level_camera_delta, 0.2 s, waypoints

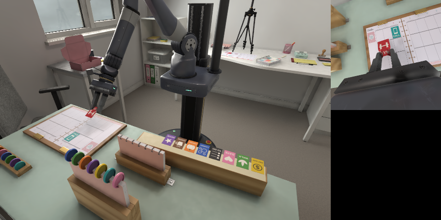R -309 404 662, -31 76 -57, -89 -3 45, 26. Base. Camera 1293, -1 53 85, 100 1 0

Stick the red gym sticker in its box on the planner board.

R499500501500500500501 B498471499
